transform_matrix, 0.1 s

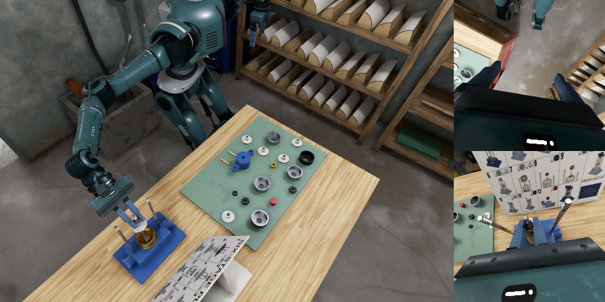R 259 -804 198, 72 -16 -67, -21 -98 0, 16. L 271 98 273, 0 0 -100, 0 100 0, 110. Base. Camera 599 -1000 937, -23 56 -79, 91 41 2
right matrix: 0.655 -0.215 0.725 0.259 -0.141 -0.977 -0.162 -0.804 0.742 0.003 -0.670 0.198; gripper: 0.016
left matrix: -1.000 0.000 -0.001 0.271 0.000 1.000 0.000 0.098 0.001 0.000 -1.000 0.273; gripper: 0.110
base: 0.000 0.000 0.000

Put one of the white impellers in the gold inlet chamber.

right matrix: 0.655 -0.215 0.725 0.258 -0.141 -0.977 -0.162 -0.803 0.742 0.003 -0.670 0.154; gripper: 0.013
